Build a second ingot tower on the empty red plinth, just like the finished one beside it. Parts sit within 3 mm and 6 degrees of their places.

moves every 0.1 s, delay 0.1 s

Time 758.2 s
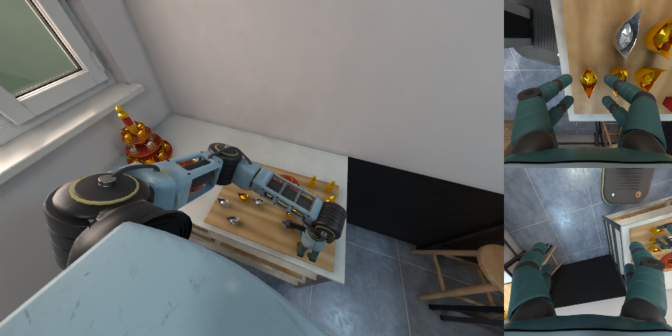C552 R611585226500600501419500559112t519434631i519566631m481566631r481434631e603560156 L547656286500600500536500593043t519530631i519470631m481470631r481530631e479589321 E536552

L498520501500497500500t500488500i500511500m500512500r500488500
L498526501500496500500t500488500i500511500m500512500r500488500
L499525501500497499500t500498500i500505500m500505500r500495500
L499519501500498499500t500498499i500503499m500503499r500497499
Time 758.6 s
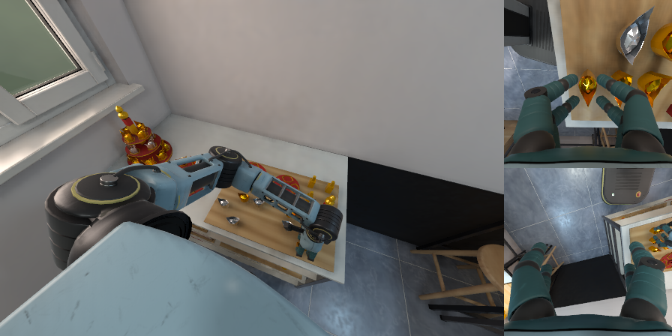C552 R611585226500600501419500559112t519434631i519566631m481566631r481434631e603560156 L546662287499600500533500594023t519519631i519480631m481480631r481520631e479591320 E536552

L499513500t500497500i500503500m500504500r500496500
L498506499500499500500
Li500503501
L499500500t500499500i500502500m500502500r500498500
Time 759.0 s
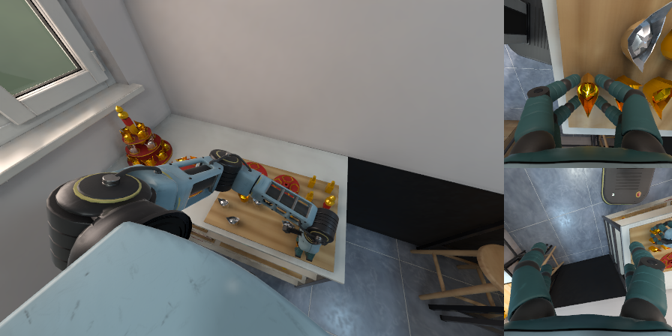C552 R611585226500600501419500559112t519434631i519566631m481566631r481434631e603560156 L546666287500600500531500595017t519516631i519483630m481484631r481516631e479593319 E536552

Li500501500m500501500r500499500
Lt500498499i500502499m500502499r500498499
hold
Lm500503499r500497499
L499498500t500499500
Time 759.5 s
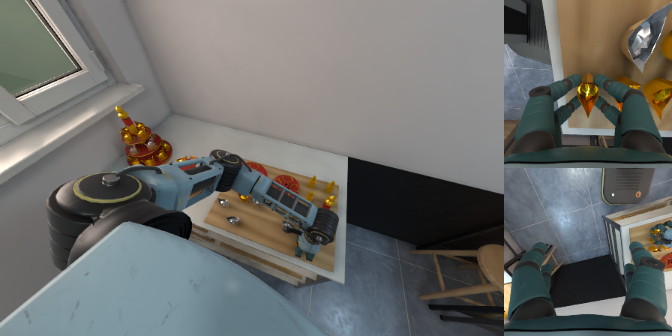C552 R611585226500600501419500559112t519434631i519566631m481566631r481434631e603560156 L546666287500600500531500595015t519515630i519484630m481485631r481515631e479593318 E536552

L499490500r500498500
L498480500m500502500
L495470502500498499500
L489465506500495500500
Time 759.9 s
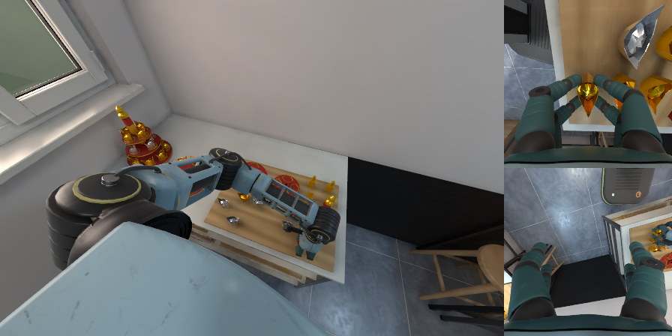C552 R611585226500600501419500559112t519434631i519566631m481566631r481434631e603560156 L546662287500600500531500595015t519515631i519484630m481485631r481515631e479592319 E536552

L477465515500489500500e477485520
L463468525500483500500
L451473533500479500500i500501500
L444478538500477500500
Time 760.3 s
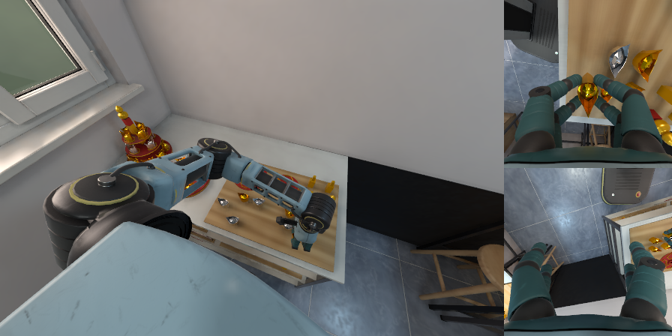C552 R611585226500600501419499559112t519434631i519566631m481566631r481434631e603560156 L539651292501600500519499598015t519515631i519484630m481485631r481515631e472588325 E536552

L440485540499476501500
L438490541499476501500
L437496542500476501500
L438498543500476501500
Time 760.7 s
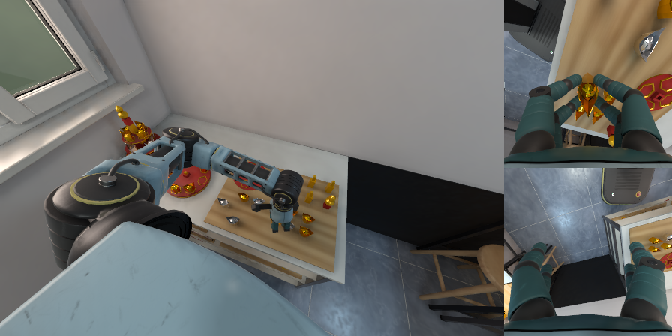C552 R611585226500600501419499559112t519434631i519566631m481566631r481434631e603560156 L521646305501600500493500600015t519515631i519484631m481485631r481515631e451583330 E536552

L437500543500475501500
L438500542500475501500
L438500542500476501500
L438500542500476501500
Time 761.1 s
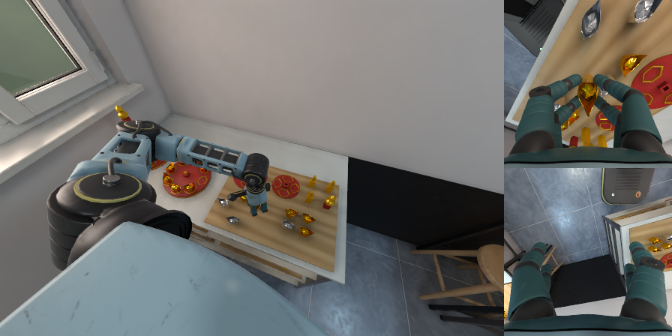C552 R611585226500600501419499559112t519434631i519566631m481566631r481434631e604560156 L501646319501600500465500594015t519515631i519484631m481485631r481515631e429575328 E536552

L438499541500476501500
L438499541500476500500r500498499
L439500542501476500500m500502499
L439501542501476500500
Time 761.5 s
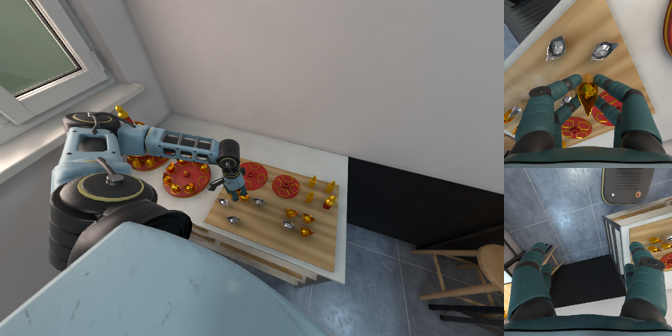C552 R611584226500600501419500559112t519434631i519566631m481566631r481434631e604560156 L481646333501600500442501581015t519515631i519484631m481485631r481515631e412565321 E536552

L439504542501476501500
L439507541500476501500
L439511541500476501500
L441514540500476500500
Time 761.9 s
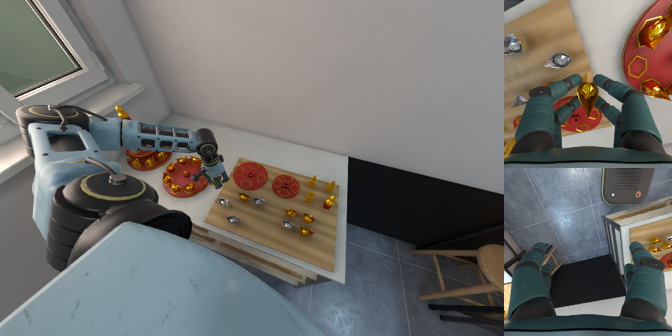C552 R611584226500600501419500559112t519434631i519566631m481566631r481434631e604560156 L462648347500600500422500562015t519515631i519484631m481485631r481515631e404557314 E536552

L445517537501478500500
L453520532501480500500
L466522522501485501500
L479522513501490501500
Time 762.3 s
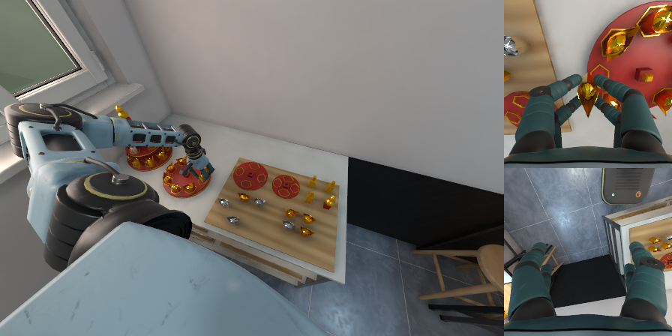C552 R611584226500600501419500559112t519434631i519566631m481566631r481434631e604560156 L445654359501600499409501541015t519515631i519484631m481485631r481515631e402555312 E536552

L489518506
L495512501
L499506500501499500500
hold
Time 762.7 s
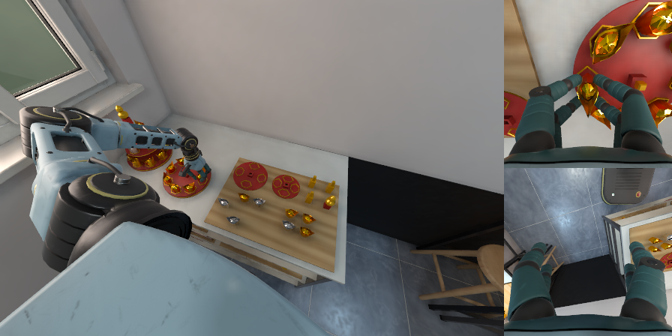C552 R611584226500600501419500559112t519434631i519566631m481566631r481434631e604560156 L441660361500600500407500536015t519515631i519484631m481485631r481515631e404557313 E536552

hold
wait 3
L500499498
L501499498
hold
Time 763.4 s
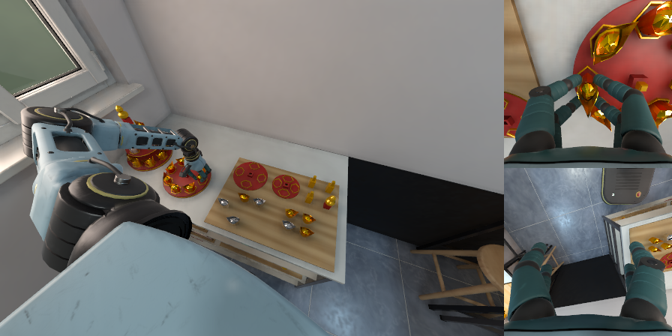C552 R611584226500600501419500559112t519434631i519566631m481566631r481434631e604560156 L441660361500600500406500535015t519515631i519484631m481485631r481515631e404557314 E536552

hold
hold
L500504499500501500500
L500507499500502500500
L499509499
